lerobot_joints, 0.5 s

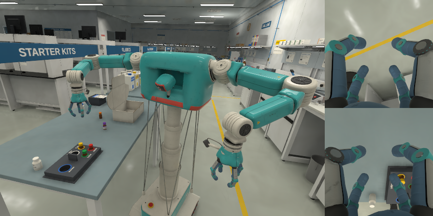R joints 50 78 -58 108 85 -80 -28, 415 -396 152, 0 1 -100, 38 93 1, 54, tips 0 -34 123, 34 0 123, 0 34 123, -34 0 123. L joints 42 81 -60 111 80 -73 80, 379 417 101, -1 0 -100, -77 -64 1, 54, tips 0 34 123, 34 0 123, 0 -34 123, -33 0 123. Torso joints 559. Base. Camera 899 449 538, -80 -48 -36, -53 85 4
{"right_j1.pos": 50.1, "right_j2.pos": 78.1, "right_j3.pos": -57.6, "right_j4.pos": 107.6, "right_j5.pos": 85.0, "right_j6.pos": -80.3, "right_j7.pos": -27.7, "right_grip.pos": 43, "right_thumb_x.pos": 0.0, "right_thumb_y.pos": -33.7, "right_thumb_z.pos": 122.8, "right_index_x.pos": 33.8, "right_index_y.pos": 0.0, "right_index_z.pos": 123.2, "right_middle_x.pos": 0.0, "right_middle_y.pos": 33.6, "right_middle_z.pos": 123.2, "right_ring_x.pos": -33.6, "right_ring_y.pos": 0.0, "right_ring_z.pos": 123.3, "left_j1.pos": 42.1, "left_j2.pos": 81.0, "left_j3.pos": -59.5, "left_j4.pos": 110.8, "left_j5.pos": 80.1, "left_j6.pos": -73.2, "left_j7.pos": 79.8, "left_grip.pos": 43, "left_thumb_x.pos": 0.0, "left_thumb_y.pos": 33.6, "left_thumb_z.pos": 123.1, "left_index_x.pos": 33.5, "left_index_y.pos": 0.0, "left_index_z.pos": 123.4, "left_middle_x.pos": 0.0, "left_middle_y.pos": -33.8, "left_middle_z.pos": 123.3, "left_ring_x.pos": -33.4, "left_ring_y.pos": 0.0, "left_ring_z.pos": 123.4, "t1.pos": 558.8, "forward.pos": 0.0, "left.pos": 0.0, "turn_left.pos": 0.0}

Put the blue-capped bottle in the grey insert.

{"right_j1.pos": 36.9, "right_j2.pos": 96.7, "right_j3.pos": -55.7, "right_j4.pos": 110.0, "right_j5.pos": 92.2, "right_j6.pos": -67.8, "right_j7.pos": -43.1, "right_grip.pos": 42, "right_thumb_x.pos": 0.0, "right_thumb_y.pos": -33.5, "right_thumb_z.pos": 122.6, "right_index_x.pos": 33.9, "right_index_y.pos": 0.0, "right_index_z.pos": 123.2, "right_middle_x.pos": 0.0, "right_middle_y.pos": 33.7, "right_middle_z.pos": 123.1, "right_ring_x.pos": -34.0, "right_ring_y.pos": 0.0, "right_ring_z.pos": 123.2, "left_j1.pos": 42.1, "left_j2.pos": 81.0, "left_j3.pos": -59.5, "left_j4.pos": 110.8, "left_j5.pos": 80.1, "left_j6.pos": -73.2, "left_j7.pos": 79.8, "left_grip.pos": 43, "left_thumb_x.pos": 0.0, "left_thumb_y.pos": 33.7, "left_thumb_z.pos": 123.1, "left_index_x.pos": 33.6, "left_index_y.pos": 0.0, "left_index_z.pos": 123.3, "left_middle_x.pos": 0.0, "left_middle_y.pos": -33.9, "left_middle_z.pos": 123.3, "left_ring_x.pos": -33.5, "left_ring_y.pos": 0.0, "left_ring_z.pos": 123.4, "t1.pos": 558.8, "forward.pos": 0.2, "left.pos": 0.0, "turn_left.pos": 0.0}
